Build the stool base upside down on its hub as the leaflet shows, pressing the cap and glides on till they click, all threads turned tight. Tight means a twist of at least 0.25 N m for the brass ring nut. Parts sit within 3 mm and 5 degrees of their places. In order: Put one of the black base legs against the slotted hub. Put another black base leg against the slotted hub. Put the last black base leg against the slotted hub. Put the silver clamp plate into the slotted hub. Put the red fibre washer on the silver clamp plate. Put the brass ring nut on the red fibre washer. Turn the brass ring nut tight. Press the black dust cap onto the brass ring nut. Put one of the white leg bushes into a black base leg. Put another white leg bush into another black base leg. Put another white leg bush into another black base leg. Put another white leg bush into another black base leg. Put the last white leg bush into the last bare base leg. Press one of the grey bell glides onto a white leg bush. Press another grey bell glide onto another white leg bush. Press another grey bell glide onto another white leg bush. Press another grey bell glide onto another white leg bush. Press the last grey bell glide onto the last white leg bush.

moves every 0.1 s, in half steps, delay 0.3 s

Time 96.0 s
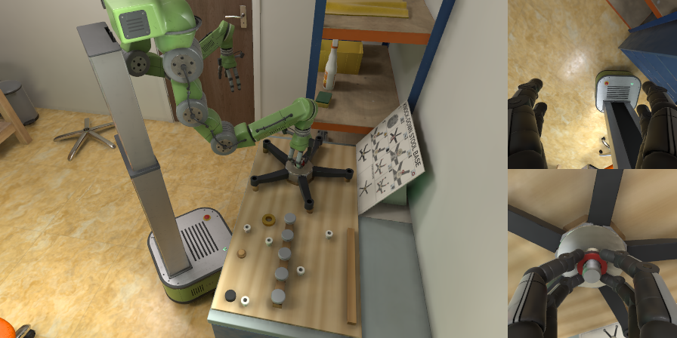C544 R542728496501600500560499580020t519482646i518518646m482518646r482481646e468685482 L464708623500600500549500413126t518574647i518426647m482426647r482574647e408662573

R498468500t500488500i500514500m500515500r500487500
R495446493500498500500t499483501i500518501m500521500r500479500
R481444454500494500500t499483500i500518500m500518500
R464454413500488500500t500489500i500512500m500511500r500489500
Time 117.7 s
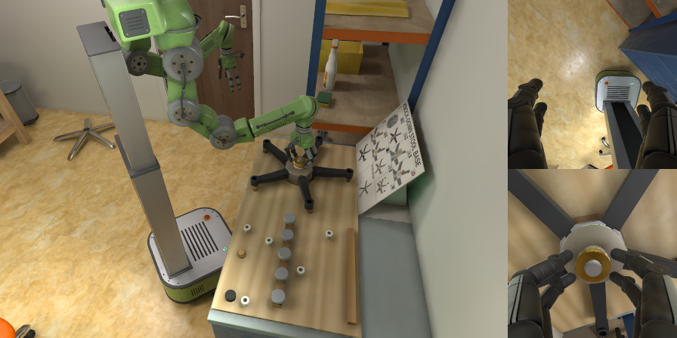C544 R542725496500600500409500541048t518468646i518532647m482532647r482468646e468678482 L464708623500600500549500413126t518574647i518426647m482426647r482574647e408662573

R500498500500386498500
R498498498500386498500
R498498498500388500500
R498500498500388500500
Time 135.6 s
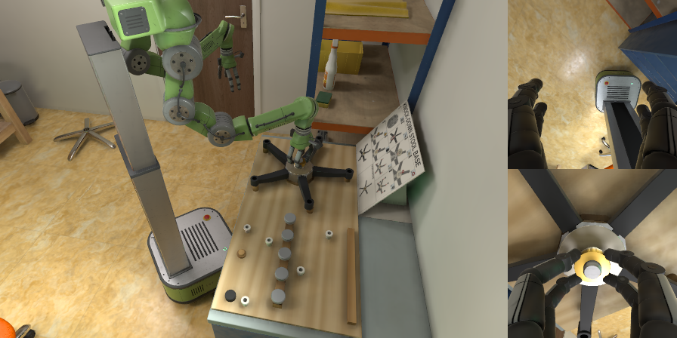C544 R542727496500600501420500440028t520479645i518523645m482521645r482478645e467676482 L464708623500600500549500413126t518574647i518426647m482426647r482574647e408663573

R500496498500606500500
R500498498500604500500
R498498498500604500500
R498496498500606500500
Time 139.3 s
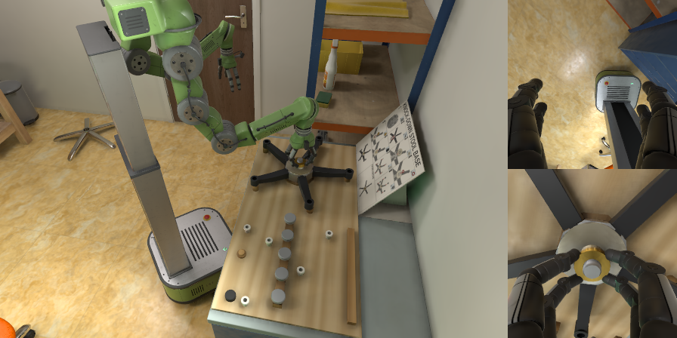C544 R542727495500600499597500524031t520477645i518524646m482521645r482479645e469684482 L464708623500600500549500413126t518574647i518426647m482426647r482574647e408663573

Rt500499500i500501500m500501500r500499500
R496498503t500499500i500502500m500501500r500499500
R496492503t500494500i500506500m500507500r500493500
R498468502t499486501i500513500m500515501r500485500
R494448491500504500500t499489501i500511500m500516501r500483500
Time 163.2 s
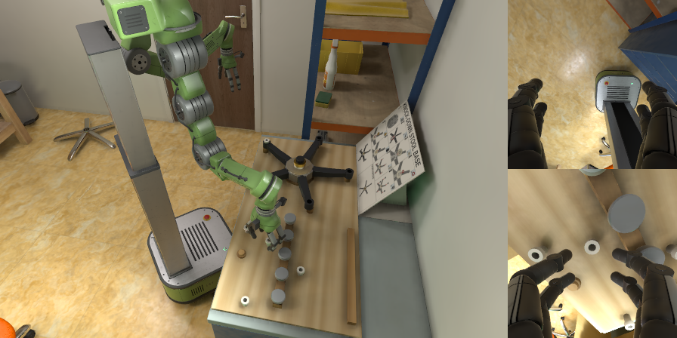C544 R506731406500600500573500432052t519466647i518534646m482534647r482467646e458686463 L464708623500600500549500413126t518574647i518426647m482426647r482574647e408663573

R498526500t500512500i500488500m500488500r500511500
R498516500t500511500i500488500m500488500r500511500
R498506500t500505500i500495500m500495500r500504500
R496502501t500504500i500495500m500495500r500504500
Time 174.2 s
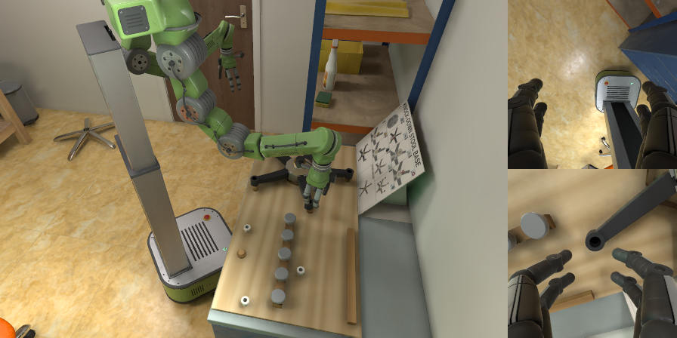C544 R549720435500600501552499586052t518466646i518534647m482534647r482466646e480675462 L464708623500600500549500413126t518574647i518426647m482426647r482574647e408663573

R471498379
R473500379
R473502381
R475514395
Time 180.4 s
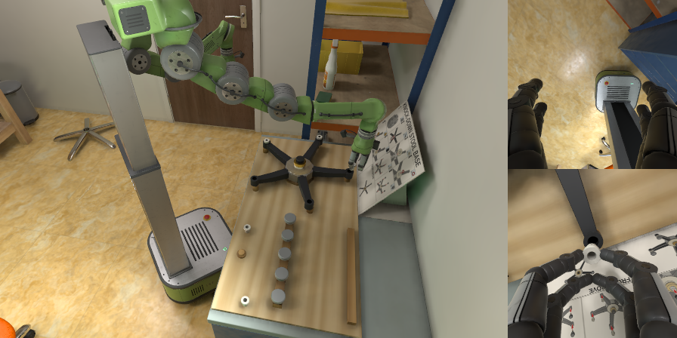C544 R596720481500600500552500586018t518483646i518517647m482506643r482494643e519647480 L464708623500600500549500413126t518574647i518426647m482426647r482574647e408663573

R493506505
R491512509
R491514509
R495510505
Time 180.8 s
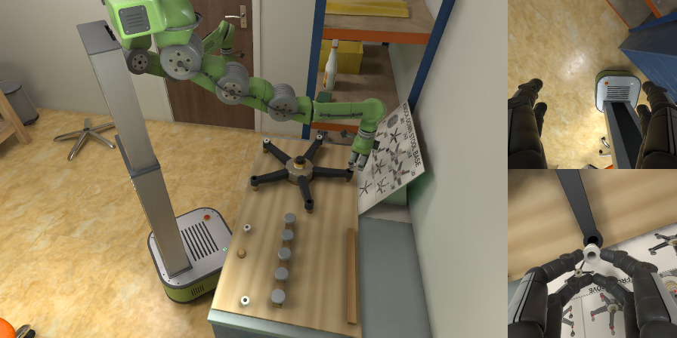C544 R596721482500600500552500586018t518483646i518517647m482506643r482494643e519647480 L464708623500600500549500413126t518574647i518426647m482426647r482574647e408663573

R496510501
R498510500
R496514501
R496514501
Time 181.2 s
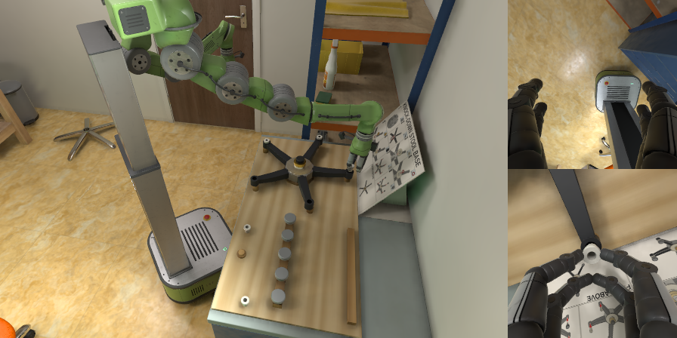C544 R595724483500600500552500586018t518483646i518517647m482506643r482494643e519647480 L464708623500600500549500413126t518574647i518426647m482426647r482574647e408663573

R496512499
R496510501
R496504501
hold
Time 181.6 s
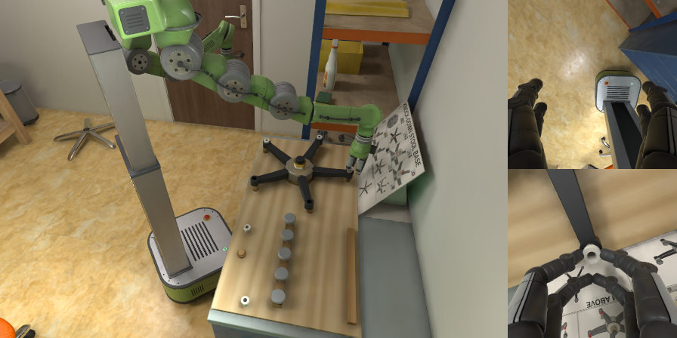C544 R595728483500600500552500586018t518483646i518517647m482506643r482494643e520645480 L464708623500600500549500413126t518574647i518426647m482426647r482574647e408663573

hold
R496498501498500500500t500506498i500492497m500497499r500502499
Rt501500500i500499500m500499500r500501500
Rt500499500i500501500m500501500r500499500
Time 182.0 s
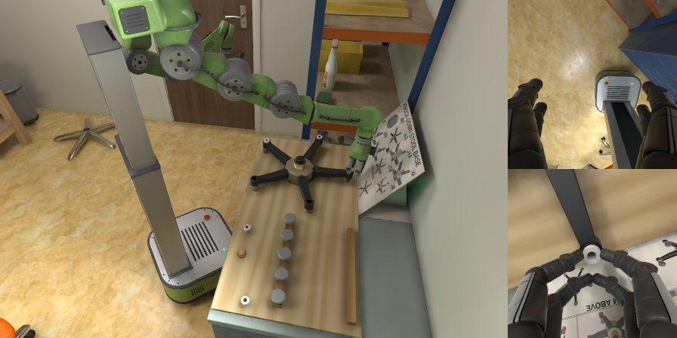C544 R595728483500600500552500586018t518483646i518517647m482506643r482494643e521644480 L464708623500600500549500413126t518574647i518426647m482426647r482574647e408663573

Rt500498500i500501500m500502500r500498500
Rt500498500i500502500m500503500r500498500
Rt500497500i500502500m500503500r500497500
Rt500491500i500508500m500514502r500487502
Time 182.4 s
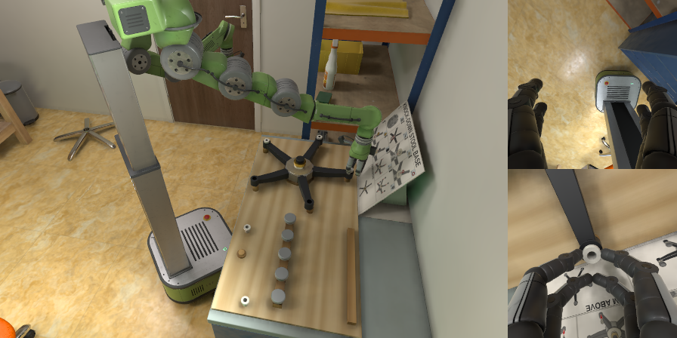C544 R595728483500600499552501586022t518481646i518519647m482508643r482492643e522643481 L464708623500600500549500413126t518574647i518426647m482426647r482574647e408663573

Rt500485500i500513500m500520503r500480503
Ri500513500m500521503r500479503
Rt500494500m500514501
Rm500508500r500492500
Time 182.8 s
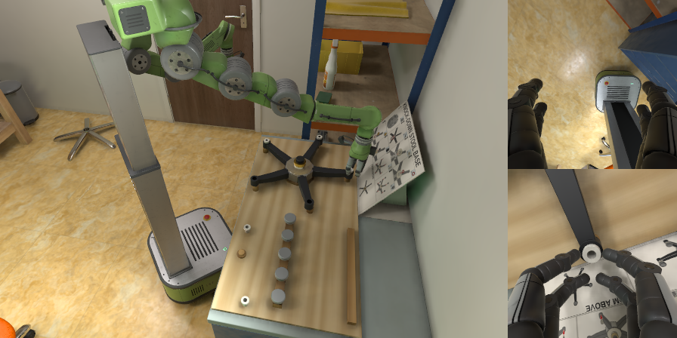C544 R596729483500600499552501586037t518472647i518526647m482519645r482482645e521643481 L464708623500600500549500413126t518574647i518426647m482426647r482574647e408663573

Rr500496500
hold
R494496499
R491482495
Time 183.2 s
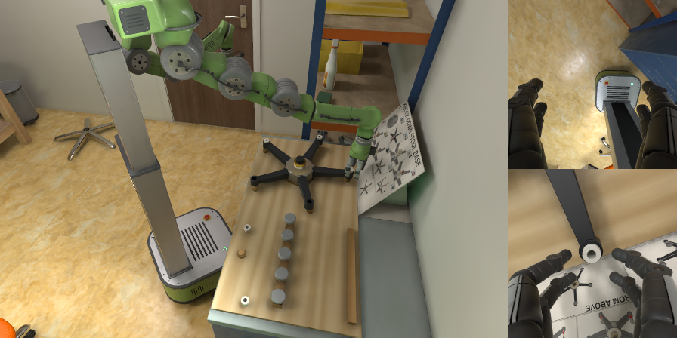C544 R596729483500600499552501586052t518466647i518534647m482533646r482467646e521643481 L464708623500600500549500413126t518574647i518426647m482426647r482574647e408663573

R488460488
R468456467
R443468434
R425486409
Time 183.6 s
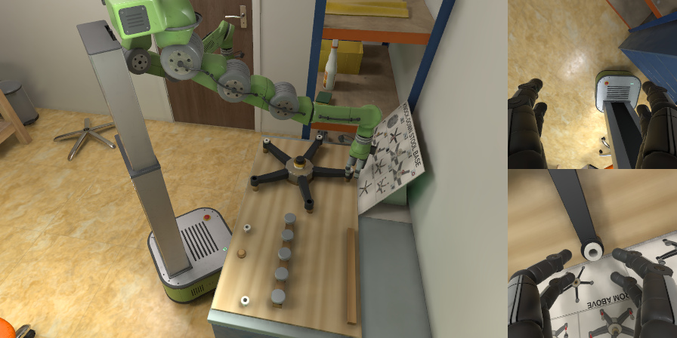C544 R595725482500600499552500586052t518466647i518534647m482534646r482466646e518649480 L464708623500600500549500413126t518574647i518426647m482426647r482574647e408663573

R419494399
R419498397
R419500399
R420500401
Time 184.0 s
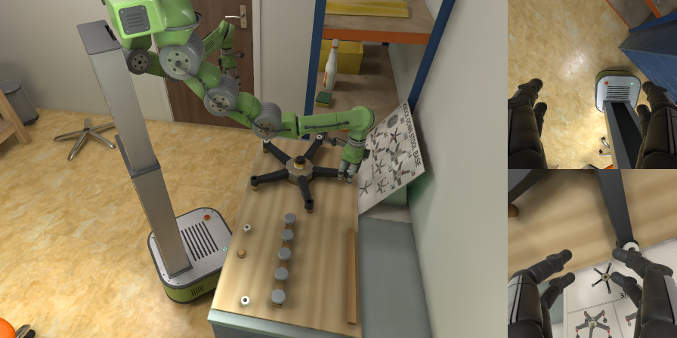C544 R581720465501600500552500586052t518466647i518534647m482534646r482466646e503664472 L464708623500600500549500413126t518574647i518426647m482426647r482574647e408663573

R419500399
R419498397
R419498397
R419500397
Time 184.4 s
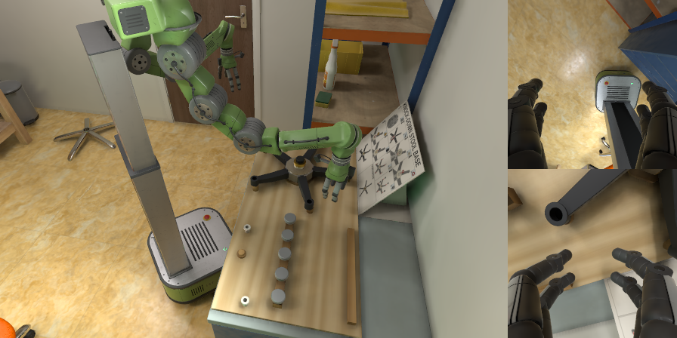C544 R564720443501600500551500586052t518466647i518534647m482534646r482466646e490672465 L464708623500600500549500413126t518574647i518426647m482426647r482574647e408663573

R417500396
R419500399
R421498399
R419498399
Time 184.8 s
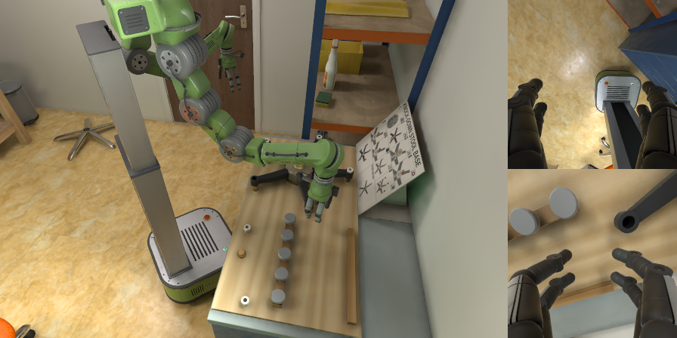C544 R546720421501600500552500586052t518466647i518534647m482534646r482466646e480674458 L464708623500600500549500413126t518574647i518426647m482426647r482574647e408663573

R419498397
R419500399
R419498399
R419498399
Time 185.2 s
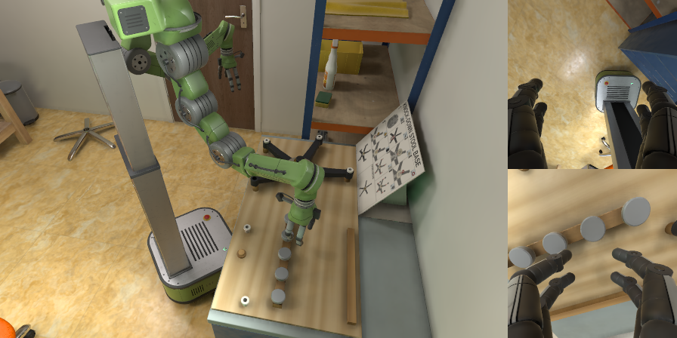C544 R529720399500600500552500586052t518466647i518534647m482534646r482466646e474674451 L464708623500600500549500413126t518574647i518426647m482426647r482574647e408663573

R419498399
R420498401
R420498401
R427508410
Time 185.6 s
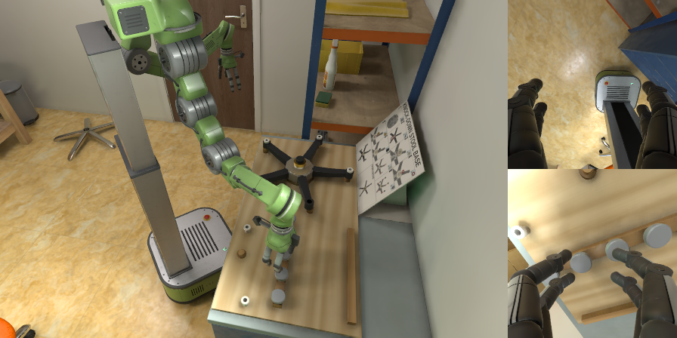C544 R512720378500600500552500586052t518466647i518534647m482534646r482466646e470671441 L464708623500600500549500413126t518574647i518426647m482426647r482574647e408663574

R440526427
R460536450
R480538475
R493528493
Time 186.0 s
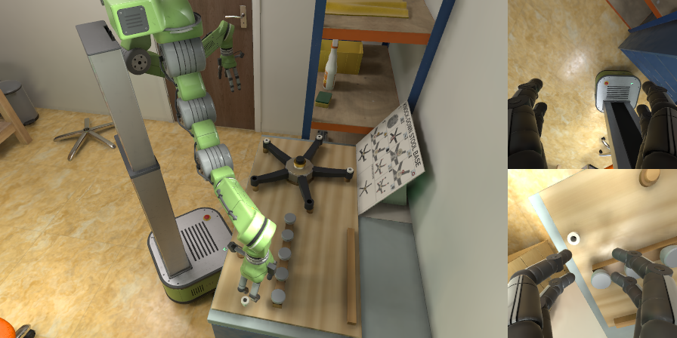C544 R496723358500600501551500586052t518466647i518534647m482534646r482466646e466666429 L464708623500600500549500413126t518574647i518426647m482426647r482574647e408663574

R498512502
hold
hold
hold
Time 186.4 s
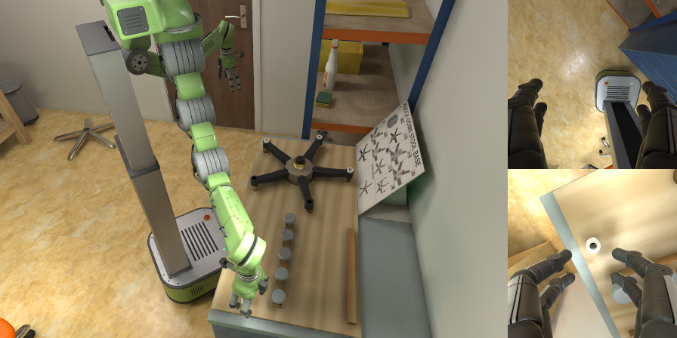C544 R493729355500600500552500586052t518466647i518534647m482534646r482466646e466666427 L464708623500600500549500413126t518574647i518426647m482426647r482574647e408663574

R498518502t500506500i500494499m500495500r500505500
R499536504t500511500i500488499m500489500r500511500
R499538504t500512500i500487500m500488500r500512500
R498528502500500500500t500512500i500488500m500488500r500512500
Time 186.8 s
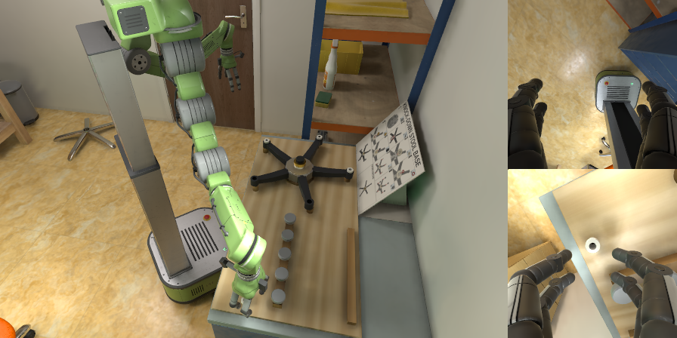C544 R493731355500600500552500586050t518467647i518533647m482533646r482467647e466666427 L464708623500600500549500413126t518574647i518426647m482426647r482574647e408663574

R498516500t500505500i500496500m500495500r500505500
R496506501t500505498i500493498m500493498r500507498
Rt500502500i500498500m500499500r500502500
R498498502t500501500m500496500r500504500
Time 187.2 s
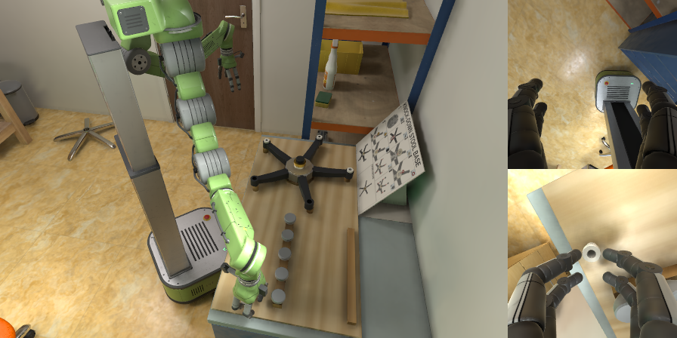C544 R494738355500600500552500586022t518481647i518520647m482520646r482480647e466667427 L464708623500600500549500413126t518574647i518426647m482426647r482574647e408663573

Rt500499500i500501500
Rt500503499i500494498m500496499r500504499
Rt500509497i500486495m500490496r500511496
Rt500514495i500480492m500484493r500517492
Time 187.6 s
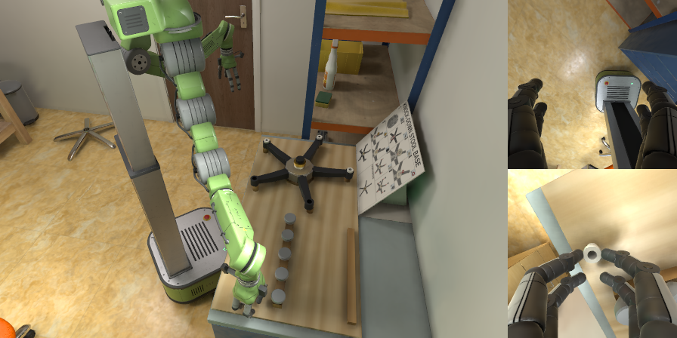C544 R493738355500600500552500586022t518481647i518519647m482517646r482484646e466667427 L464708623500600500549500413126t518574647i518426647m482426647r482574647e408663574

hold
Rt500515494i500480492m500490496r500509496
R498494502m500492497
R501470504
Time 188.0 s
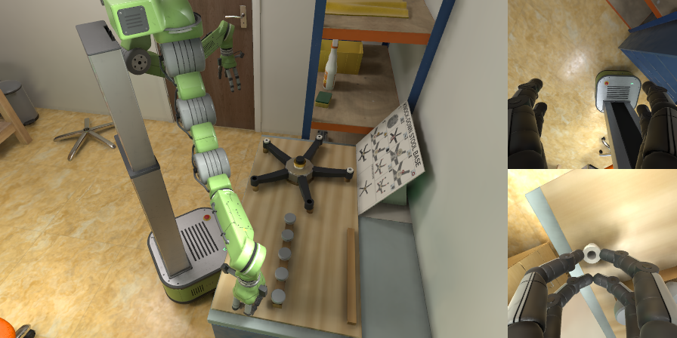C544 R494738355500600500552500586018t518483646i518517646m482507642r482495642e466667427 L464708623500600500549500413126t518574647i518426647m482426647r482574647e408663573

R504444510
R518422534
R536412559
R552424583
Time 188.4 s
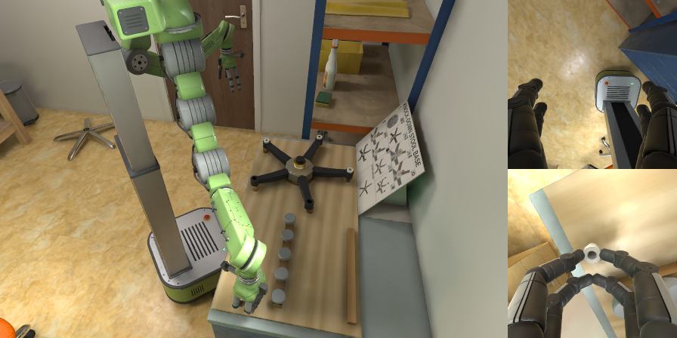C544 R494732356500600499552500586017t518483646i518517646m482506642r482494642e466667428 L464708623500600500549500413126t518574647i518426647m482426647r482574647e408663573

R562442597
R568464607
R570482608
R570494610
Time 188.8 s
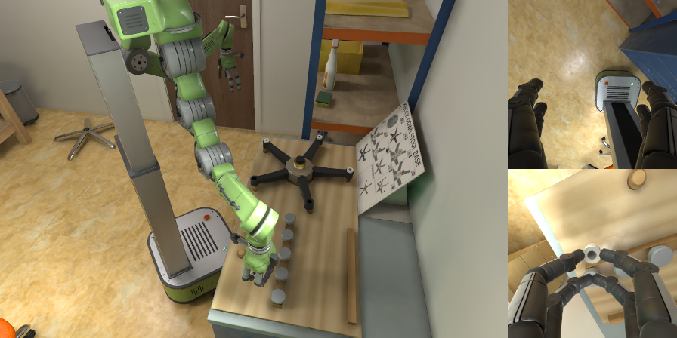C544 R505716372500600499552501586017t518483646i518517646m482506642r482494642e468670439 L464708623500600500549500413126t518574647i518426647m482426647r482574647e408663574

R568498611
R569498613
R571498614
R571498612
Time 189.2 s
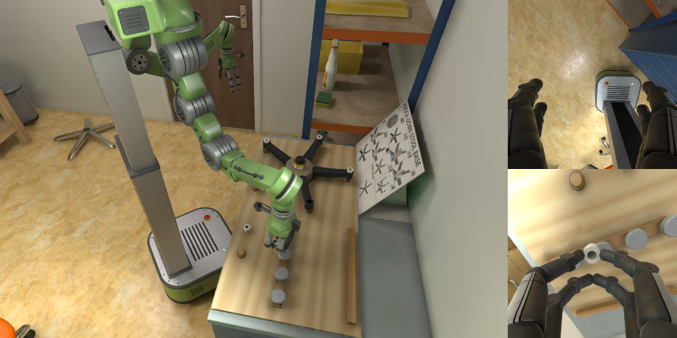C544 R520713395500600499552501586017t518483646i518517646m482506642r482494642e471673451 L464708623500600500549500413126t518574647i518426647m482426647r482574647e408663573

R568500611
R568500611
R568500607
R560506596
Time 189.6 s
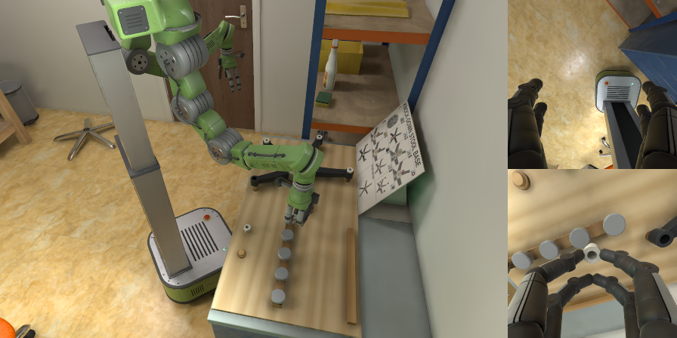C544 R536713420499600499552501586017t518483646i518517646m482506642r482494642e475674460 L464708623500600500549500413126t518574647i518426647m482426647r482574647e408663573

R547516580
R528526550
R512530522502500498500
R501520506
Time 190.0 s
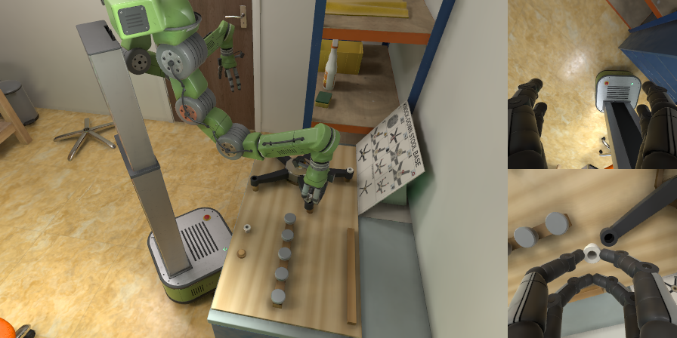C544 R550715440499600499552501586017t518483646i518517646m482506642r482494642e481675465 L464708623500600500549500413126t518574647i518426647m482426647r482574647e408663573

R498506500502500498500
hold
hold
R492504503
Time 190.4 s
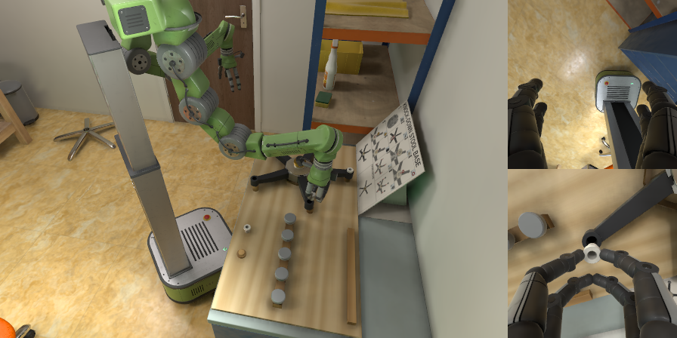C544 R552720443500600500552500586017t518483646i518517646m482506642r482494642e481677466 L464708623500600500549500413126t518574647i518426647m482426647r482574647e408663573

R487510506
R488512504
R494512501
R498512500
